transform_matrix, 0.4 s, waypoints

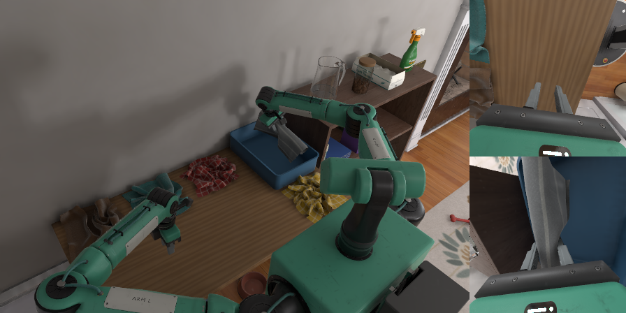R 742 -474 161, 1 -46 -89, 1 89 -46, 36. L 518 219 131, 0 0 -100, -100 7 0, 30. Base. Camera -157 535 1158, 57 -49 -66, -62 -78 4
right matrix: -1.000 0.009 0.006 0.742 0.005 0.885 -0.465 -0.474 -0.010 -0.465 -0.885 0.161; gripper: 0.036
left matrix: -0.073 -0.997 0.001 0.518 -0.997 0.073 -0.003 0.219 0.003 -0.002 -1.000 0.131; gripper: 0.030
base: 0.000 0.000 0.000

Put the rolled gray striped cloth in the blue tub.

right matrix: -1.000 0.031 0.007 0.744 0.021 0.831 -0.555 -0.498 -0.023 -0.555 -0.832 0.112; gripper: 0.031
left matrix: -0.073 -0.997 0.001 0.518 -0.997 0.073 -0.005 0.219 0.005 -0.002 -1.000 0.131
